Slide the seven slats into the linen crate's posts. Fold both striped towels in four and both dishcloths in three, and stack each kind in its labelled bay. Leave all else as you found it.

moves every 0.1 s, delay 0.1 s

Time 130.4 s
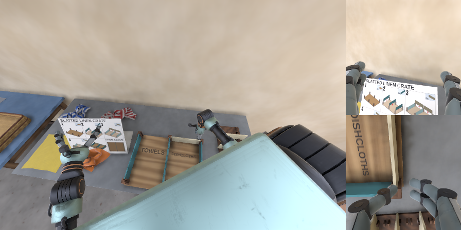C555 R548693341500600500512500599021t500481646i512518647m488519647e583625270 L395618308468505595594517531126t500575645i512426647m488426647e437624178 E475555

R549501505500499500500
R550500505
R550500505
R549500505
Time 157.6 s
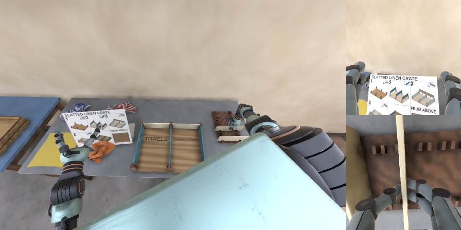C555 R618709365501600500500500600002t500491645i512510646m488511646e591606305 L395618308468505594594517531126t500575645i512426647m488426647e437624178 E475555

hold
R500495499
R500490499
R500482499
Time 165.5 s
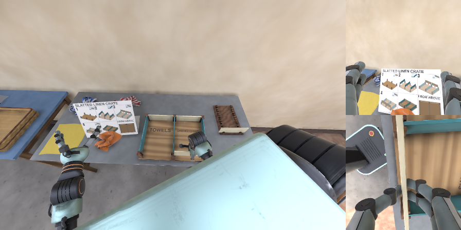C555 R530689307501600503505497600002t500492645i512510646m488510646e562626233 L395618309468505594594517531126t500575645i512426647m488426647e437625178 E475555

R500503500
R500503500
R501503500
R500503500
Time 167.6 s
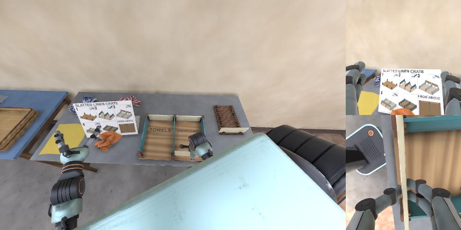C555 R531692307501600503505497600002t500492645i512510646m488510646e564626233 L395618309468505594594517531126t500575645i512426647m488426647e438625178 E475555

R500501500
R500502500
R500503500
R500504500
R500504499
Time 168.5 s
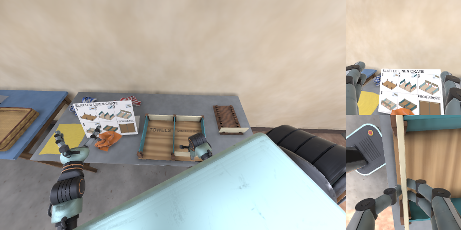C555 R531694307501600503505497600002t500492645i512510646m488510646e563626233 L395618309468505594594517531126t500575645i512426647m488426647e438625178 E475555

R500503500
R500506500
R500509500
R501510500
R501510500t500525485i500476487m500476487
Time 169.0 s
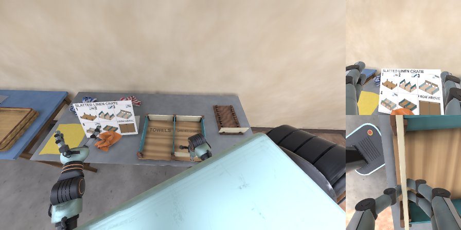C555 R531696307501600503505497600002t500492645i512510646m488510646e563626234 L395618309468505594594517531126t500575645i512426647m488426647e437625178 E475555

R500510500
R500508500
R500506500
hold
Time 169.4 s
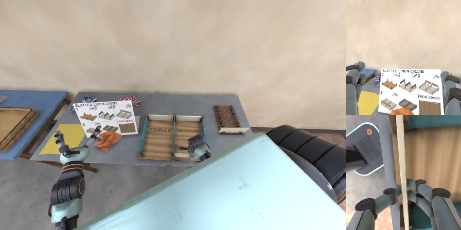C555 R531701307501600503505497600002t500491645i512510646m488510646e563627234 L395618309468505594594517531126t500575645i512426647m488426647e437625178 E475555

hold
hold
R501503499
R501506499
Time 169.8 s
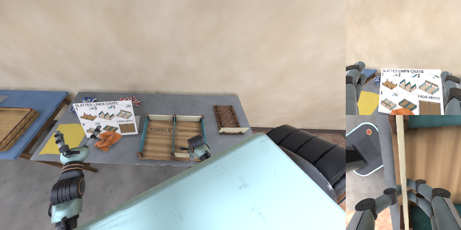C555 R531701307501600503505496600002t500491645i512510646m488510646e563627235 L395618309468505594594517531126t500575645i512426647m488426647e437625178 E475555

R500508500
R500509500
R500509500
R500508500
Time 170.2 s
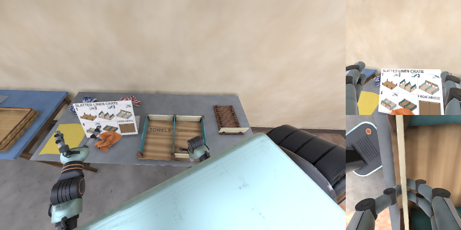C555 R531705307501600503505497600002t500491645i512510646m488510646e563627235 L395618309468505594594517531126t500575645i512426647m488426647e437625178 E475555

R500506500
R501505500
R501504500
R500504500
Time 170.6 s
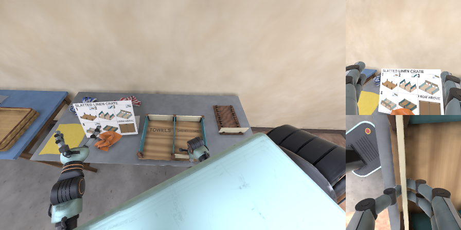C555 R531708307501600503505497600002t500491645i512510646m488510646e563627236 L395618309468505594594517531126t500575645i512426647m488426647e438625178 E475555

R500504500
R500505500
hold
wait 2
R501504499t500514494i500488495m500488495
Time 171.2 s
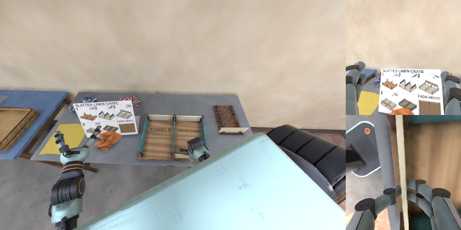C555 R531708307501600504505496600002t500491645i512510646m488510646e562627237 L395618309468504594594517531126t500575645i512426647m488426647e437625178 E475555

R501503499t500501500i500499500m500499500
R500502500t500499500i500501500m500501500
R500501500t500498500i500502500m500502500
Rt500497500i500503500m500503500
Rt500492500i500508500m500508500
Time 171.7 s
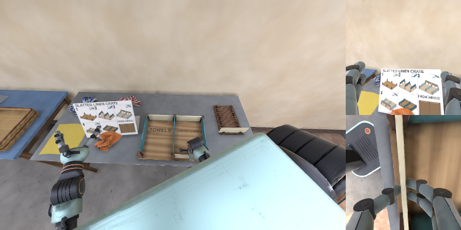C555 R531708307501600503505496600007t500488645i512512646m488512646e562627236 L395618308468505594594517531126t500575645i512426647m488426647e437624178 E475555

Rt500491499i500507500
Rt500494500m500504500
hold
hold
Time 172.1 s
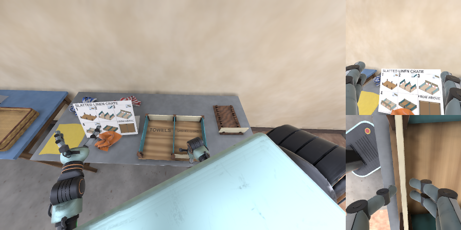C555 R531708307501600503505496600022t500480645i512519646m488519646e562627236 L395618309468505594594517531126t500575645i512426647m488426647e437625178 E475555

Rm500501500
R501496499t500502499i500499500m500499500
R501489499t500506498i500496499m500497499
R501482500499500501500t500502500i500499500m500499500
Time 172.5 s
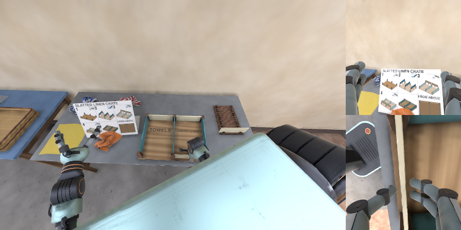C555 R531707307501600503505497600021t500481645i512519646m488518646e563627236 L395618309468505594594517531126t500575645i512426647m488426647e437625178 E475555

R500476500t500504499i500497499m500498499
R505475509498499501500t500497501i500501501m500501501
R514477523
R523482536499499500500
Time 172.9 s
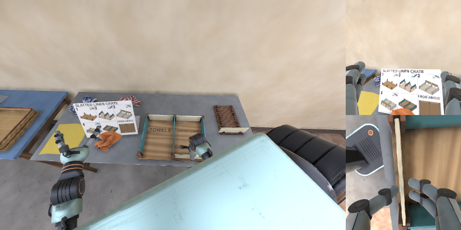C555 R533697310500600502504498600018t500483645i512517646m488517646e566627237 L395618309468504595594517531126t500575645i512426647m488426647e438625178 E475555

R530488541499499500500i500501500
R534493541499499500500
R534497535499499500500
R536499532
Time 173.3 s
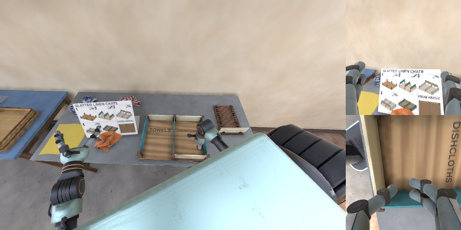C555 R545693326500600500503500600021t500481645i512518647m488518647e581626254 L395618308468505595594517531126t500575645i512426647m488426647e437624178 E475555

R538500529
R540500527
R543500527500499500500
R544501525
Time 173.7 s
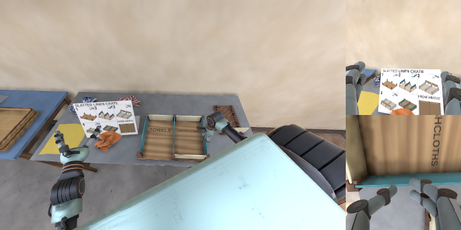C555 R561693338500600500502500600021t500481645i512518647m488518647e596619268 L395618308468505595594517531126t500575645i512426647m488426647e437624178 E475555

R544501523
R545500521
R543500519501499500500
R544501517
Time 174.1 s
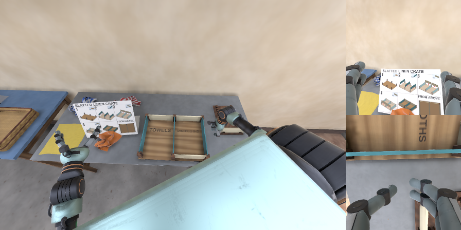C555 R580693348500600500502500600021t500481645i512518647m488518647e605610277 L395618308468505595594517531126t500575645i512426647m488426647e437624178 E475555

R546502516
R546502514
R547503513
R547504512
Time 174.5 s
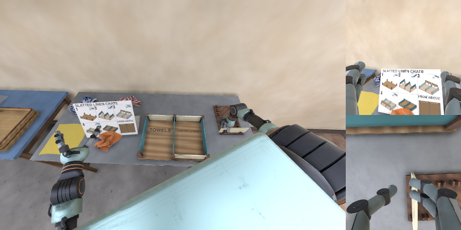C555 R600694355500600500501500600021t500481645i512518647m488518647e610603283 L395618308468505595594517531126t500575645i512426647m488426647e437624178 E475555

R546505511
R543506510
R536509508
R528510505
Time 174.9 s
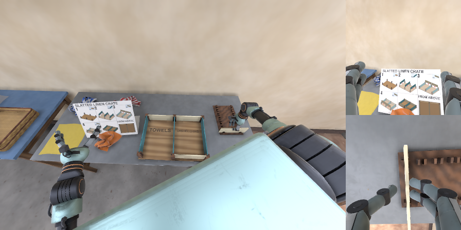C555 R618697359499600500501500600021t500481645i512518647m488518647e608601289 L395618308468505595594517531126t500575645i512426647m488426647e437624178 E475555

R518509502
R510506500
R504503500
hold
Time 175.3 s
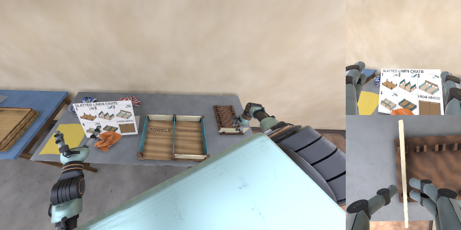C555 R625701361499600500501500600021t500481645i512518647m488518647e604603295 L395618308468505594594517531126t500575645i512426647m488426647e437624178 E475555

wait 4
R500499499
hold
R499499499
hold
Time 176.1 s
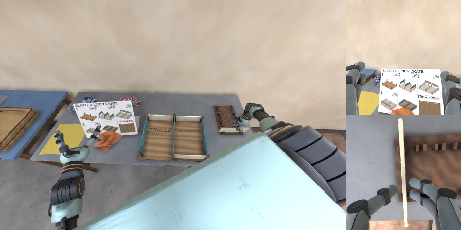C555 R625701361500600500501500600021t500481645i512518647m488518647e603603295 L395618308468505594594517531126t500575645i512426647m488426647e437624178 E475555

hold
R500504500
R499510501
R498513501
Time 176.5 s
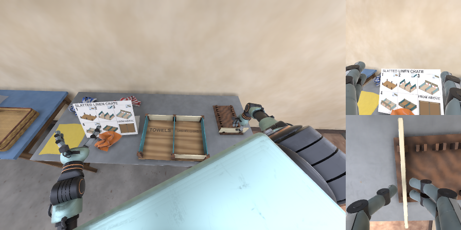C555 R625702361500600500501500600021t500481645i512518647m488518647e603603296 L395618309468505594594517531126t500575645i512426647m488426647e437625178 E475555

R499513500
R500512500
R499511499
R499507499
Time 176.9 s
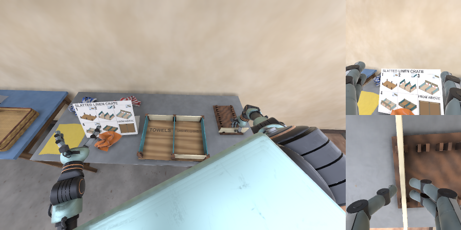C555 R625708361500600500501500600021t500481645i512518647m488518647e597605301 L395618308468505594594517531126t500575645i512426647m488426647e437624178 E475555

hold
hold
hold
Rt500504500i500495500m500495500
hold
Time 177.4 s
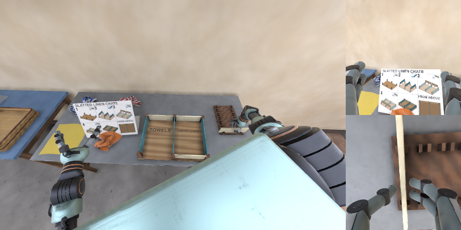C555 R625709361500600500501500600021t500481645i512518647m488518647e594605303 L395618308468505594594517531126t500575645i512426647m488426647e437624178 E475555

Rt500504500i500495500m500495500
Rt500504500i500495500m500495500
Rt500504500i500495500m500495500
Rt500504500i500495500m500495500
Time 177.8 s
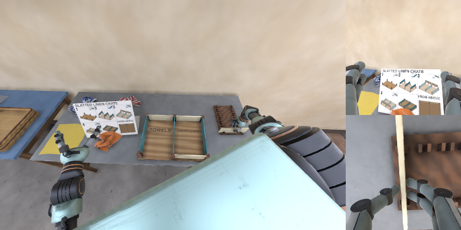C555 R625709361500600500501500600009t500486645i512512647m488512647e594605303 L395618308468505594594517531126t500575645i512426647m488426647e437624178 E475555

Rt500504500i500495500m500495500
Rt500501499i500499499m500499499
Rt500511495i500491496m500491496
Rt500522488i500483491m500483491
Rt500529483i500478488m500477488
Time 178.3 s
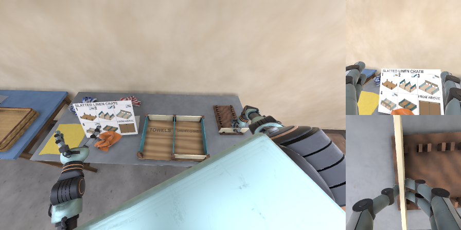C555 R625709361500600500501500600004t500488645i512509646m488509646e594605303 L395618308468505594594517531126t500575645i512426647m488426647e437624178 E475555

Rt500527483i500478488m500478488
Rt500527484
Rt500526484
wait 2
R501495500
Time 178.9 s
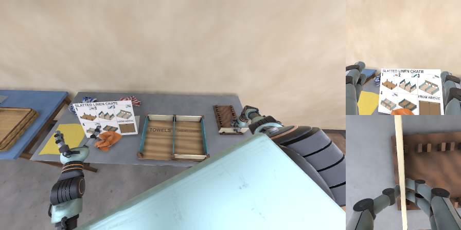C555 R625709361500600500501500600002t500490644i512509646m488509646e594605303 L395618308468505594594517531126t500575645i512426647m488426647e437624178 E475555

R501489500
R501481499
R500475499
R500468499
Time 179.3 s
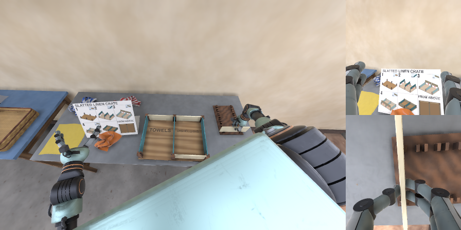C555 R625704361500600500501500600002t500490644i512509646m488509646e599605299 L395618308468505594594517531126t500575645i512426647m488426647e437624178 E475555

R498464499499500500500
R495461498
R492463496
R489476494
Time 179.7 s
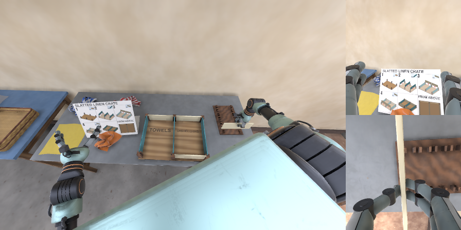C555 R624688361501600500501500600002t500490644i512509646m488509646e611597291 L395618308468505595594517531126t500575645i512426647m488426647e437624178 E475555

R487489494500501501500
R484497494500502501500
R481499494500502500500
R477499493501502500500
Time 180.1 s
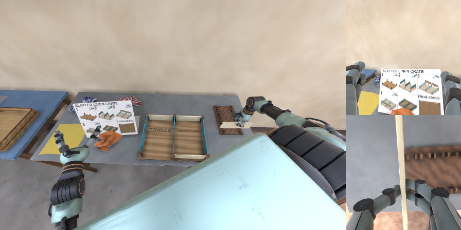C555 R618684358500600500502500600002t500490644i512509646m488509646e617590288 L395618308468505594594517531126t500575645i512426647m488426647e437624178 E475555

R475499492501502500500
R472498492500502500500
R469499492500502501500
R465499491
